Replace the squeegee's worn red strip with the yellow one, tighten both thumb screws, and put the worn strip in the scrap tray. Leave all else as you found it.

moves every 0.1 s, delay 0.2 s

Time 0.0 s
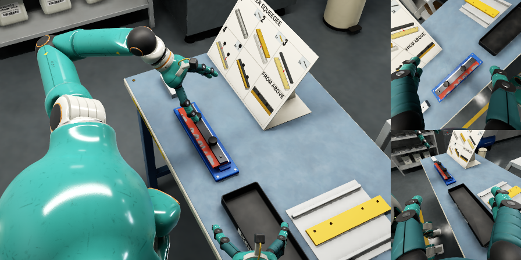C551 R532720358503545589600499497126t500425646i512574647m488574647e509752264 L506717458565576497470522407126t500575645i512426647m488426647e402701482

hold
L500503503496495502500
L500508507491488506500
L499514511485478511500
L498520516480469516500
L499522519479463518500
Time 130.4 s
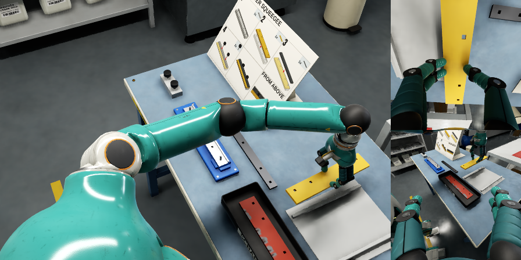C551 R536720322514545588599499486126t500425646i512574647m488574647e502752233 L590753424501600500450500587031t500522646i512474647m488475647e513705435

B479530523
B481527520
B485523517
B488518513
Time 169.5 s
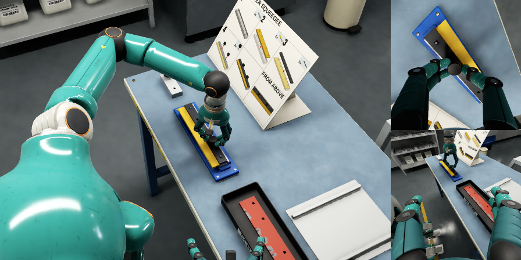C551 R518720349504545589600498496126t500425646i512574647m488574647e495752255 L515762455500600500403500525019t500518646i512482647m488482646e445694481

L500501500500490500500t500503500i500497500m500497500
L500500500500473500500t500504500i500496500m500496500
L500500500500455500500t500506500i500494500m500495501
L500500500501448500500i500496500m500497501e500498500
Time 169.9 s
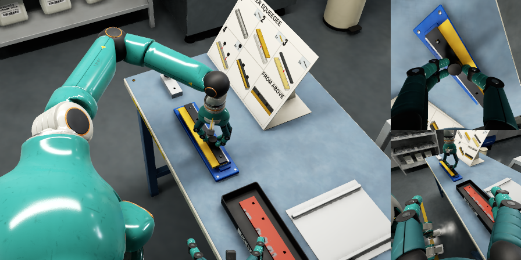C551 R518720349504545589600498496126t500425646i512574647m488574647e495752255 L515763455500600500401500516024t500520646i512480647m488480646e445694481

L500500500501446500500i500498500m500498500
L500499500500445499500
L500501499500445499500
L500500500501446500500
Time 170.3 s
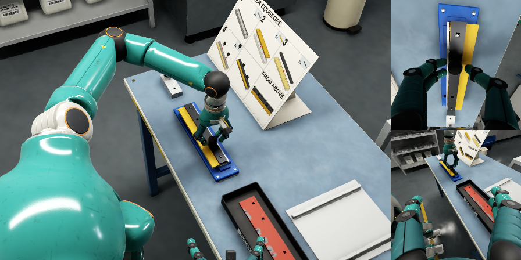C551 R518720349504545589600498496126t500425646i512574647m488574647e495752255 L515763455500600500423500437034t500526646i512475647m488476647e445694481

L501500500500446500500
L501500500500446499500
L500500499501446499500
L500500499501445500500
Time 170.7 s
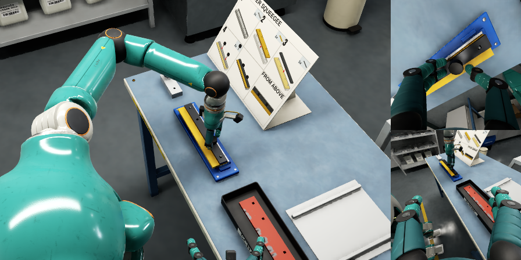C551 R518720349504545589600499496126t500425646i512574647m488574647e495752255 L515763455500600499494499400034t500526646i512475647m488475646e445695481

L501500500500445500500
L501500501500446500500
L500500500500446499500
L500500500501446499500
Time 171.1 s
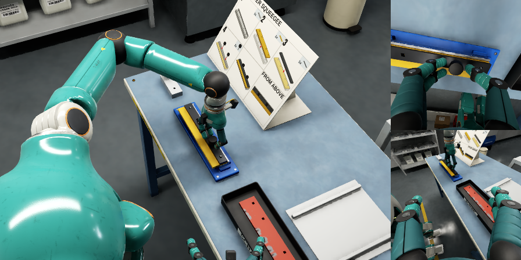C551 R518720349504545589600498496126t500425646i512574647m488574647e495752255 L515763455500600500570500429034t500526646i512475647m488475646e445696481

L501500500501446500500
L501500500500446500500
L500500501500445500500e500500500
L500500501500445500500
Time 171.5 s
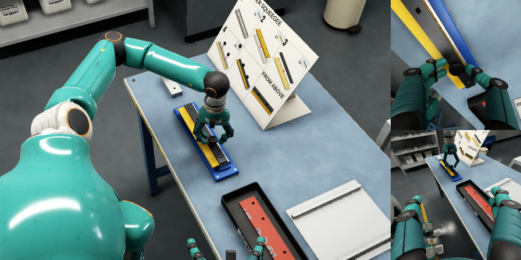C551 R518720349504545589600498496126t500425646i512574647m488574647e495752255 L515763455500600500600500503034t500526646i512475647m488475646e445698481

L500500501501446499500
L500500500501446499500
L500500500500445500500
L500500501500446500500
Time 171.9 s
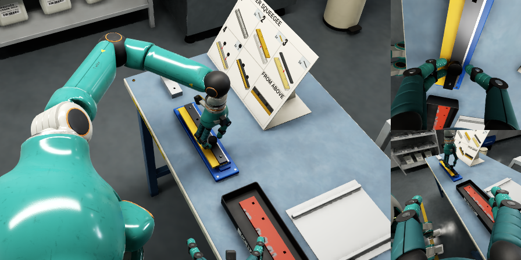C551 R518720349504545589600498496126t500425646i512574647m488574647e495752255 L515763456500600501565499576034t500526646i512475647m488475646e445699481

L500500501500446500500
L499500500500446499500
L499500500501446499500
L500500500501445500500
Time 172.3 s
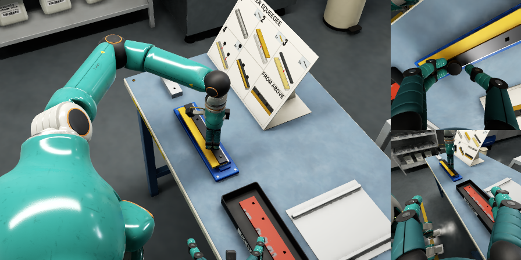C551 R518720349504545589600499496126t500425646i512574647m488574647e495752255 L515763456500600500487500599034t500526646i512475647m488475646e444700481

L500501500500449500500
L500500500500469500500
L499500500500489500500
hold
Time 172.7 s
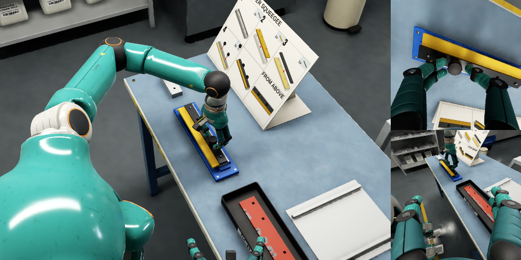C551 R518720349504545589600499496126t500425646i512574647m488574647e495752255 L515763456500600500426499567034t500526646i512475647m488475646e444702480

L500500500
Lt500494499i500505500m500504500
L500500500500501500500
L500500500500502500500t500494500i500505500m500504500
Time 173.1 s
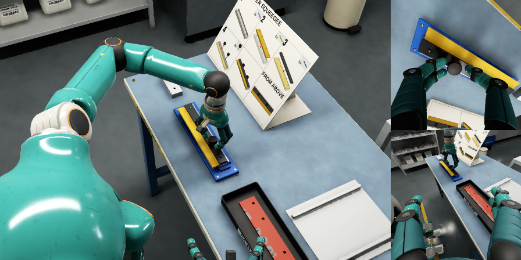C551 R518720349504545589600498496126t500425646i512574647m488574647e495752255 L515763456499600500420499560032t500525646i512476647m488476646e444702480

L500500500500503500500t500495500i500505500m500504500
L500500500500505500500t500495500i500506500m500504500
L500500500500510500500t500499500i500501500m500504500
L500500500500517500500i500500499m500505500
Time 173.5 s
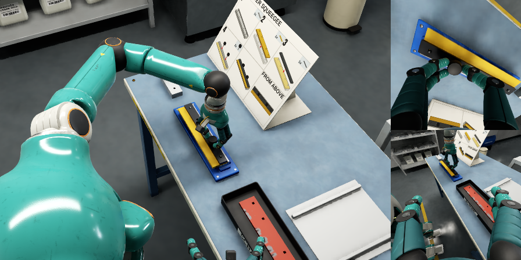C551 R518720349504545589600498496126t500425646i512574647m488574647e495752255 L515763456500600500422499563022t500519646i512480647m488480646e444702480

L500500500500533500500t500496498i500505498m500501499
L500500500499549501500t500491497i500509497m500503498
L500500500499556501500t500491497m500503499
L500500500500557500500t500491497i500509498m500505499
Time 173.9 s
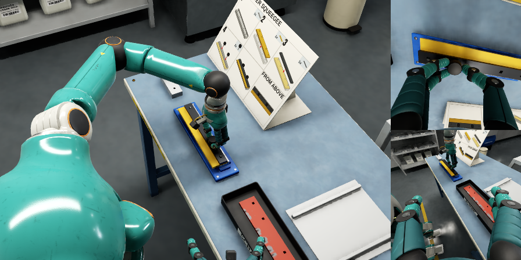C551 R518720350504545589600499496126t500425646i512574647m488574647e495752255 L515763456500600500452500588020t500519645i512480647m488482646e444701480

L500500499500558500500t500490496i500510497m500506498
L500500499500558501500t500489496i500511497m500507498
L499500500500558501500i500510497
L499500500500557500500
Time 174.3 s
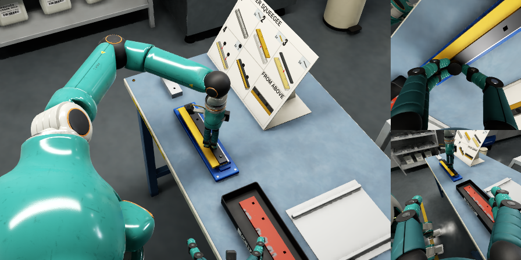C551 R518720349504545589600499496126t500425646i512574647m488574647e495752255 L515763456500600500537500593019t500518645i512481647m488483646e445700481

L499500500500557500500
L498500500500558501500
L498500500500558501500
L498500501500557501500
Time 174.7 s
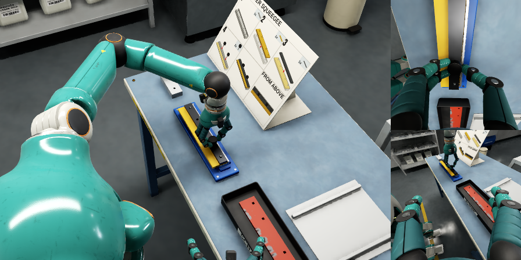C551 R518720349504545589600499496126t500425646i512574647m488574647e495752255 L515763455501600500598499520018t500518645i512482647m488483646e445698481

L498500501500557501500
L498500501500558501500
L498500502500557501500
L498500502500557500500
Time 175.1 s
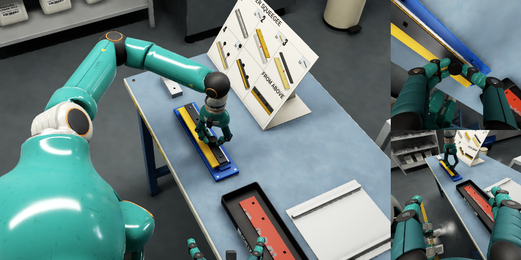C551 R518720349504545589600499496126t500425646i512574647m488574647e495752255 L515763455500600500578500438018t500518645i512482647m488483646e445697481

L498500502500558500500
L499500502500558501500
L499500502500557501500
L499500502500557501500
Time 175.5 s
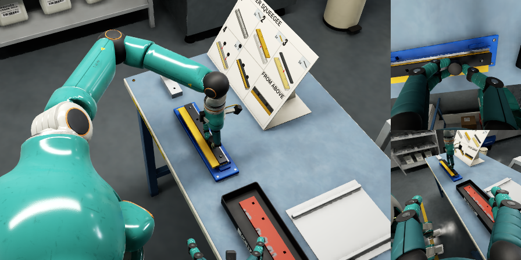C551 R518720349504545589600498496126t500425646i512574647m488574647e495752255 L515763455500600500502500400018t500518645i512482647m488483646e445696481

L499500503500558500500
L500500503500557500500
L500500502500557501500
L500500502500557501500
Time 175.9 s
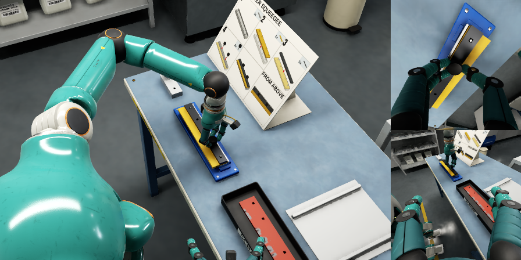C551 R518720349504545589600498496126t500425646i512574647m488574647e495752255 L515763455500600500424500435018t500518645i512482647m488483646e445695481

L500500502500558500500
L500500502500553500500
L500500501500533501500
L500500501500511501500
